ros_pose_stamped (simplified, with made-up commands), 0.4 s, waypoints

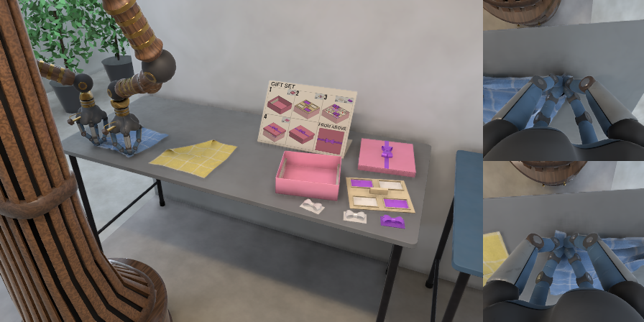R 436 68 18, 0 0 -100, 74 67 0, 2, tips 0 -12 177, 12 -1 176, 1 10 178, -6 -1 178. L 445 270 19, -1 0 -100, -67 74 1, 1, tips 0 8 179, 11 -1 179, 0 -12 178, -10 0 179. Base. Camera -678 -1068 858, 76 39 -52, 45 -89 -3
right_pose: {position: {x: 0.4362, y: 0.0678, z: 0.0177}, orientation: {x: -0.404, y: -0.915, z: -0.001, w: 0.001}}
right_gripper: {position: 0.0024}
right_thumb: {thumb_x: 0.0000, thumb_y: -0.0119, thumb_z: 0.1765}
right_index: {index_x: 0.0124, index_y: -0.0007, index_z: 0.1756}
right_middle: {middle_x: 0.0015, middle_y: 0.0101, middle_z: 0.1776}
right_ring: {ring_x: -0.0059, ring_y: -0.0012, ring_z: 0.1778}
left_pose: {position: {x: 0.4445, y: 0.2701, z: 0.0189}, orientation: {x: 0.360, y: -0.933, z: -0.002, w: 0.003}}
left_gripper: {position: 0.0011}
left_thumb: {thumb_x: 0.0000, thumb_y: 0.0084, thumb_z: 0.1786}
left_index: {index_x: 0.0114, index_y: -0.0013, index_z: 0.1793}
left_middle: {middle_x: 0.0003, middle_y: -0.0123, middle_z: 0.1778}
left_ring: {ring_x: -0.0102, ring_y: -0.0005, ring_z: 0.1786}
base: {forward: 0.0000, left: 0.0000, turn_left: 0.000}

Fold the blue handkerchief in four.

right_pose: {position: {x: 0.4356, y: 0.0669, z: 0.0201}, orientation: {x: -0.404, y: -0.915, z: -0.001, w: 0.001}}
right_gripper: {position: 0.0000}
right_thumb: {thumb_x: 0.0000, thumb_y: 0.0097, thumb_z: 0.1615}
right_index: {index_x: -0.0165, index_y: 0.0003, index_z: 0.1540}
right_middle: {middle_x: -0.0002, middle_y: -0.0252, middle_z: 0.1508}
right_ring: {ring_x: 0.0275, ring_y: 0.0000, ring_z: 0.1501}
left_pose: {position: {x: 0.4440, y: 0.2713, z: 0.0201}, orientation: {x: 0.360, y: -0.933, z: -0.003, w: 0.002}}
left_gripper: {position: 0.0000}
left_thumb: {thumb_x: 0.0000, thumb_y: -0.0174, thumb_z: 0.1601}
left_index: {index_x: -0.0251, index_y: 0.0004, index_z: 0.1497}
left_middle: {middle_x: 0.0004, middle_y: 0.0224, middle_z: 0.1514}
left_ring: {ring_x: 0.0265, ring_y: -0.0005, ring_z: 0.1498}
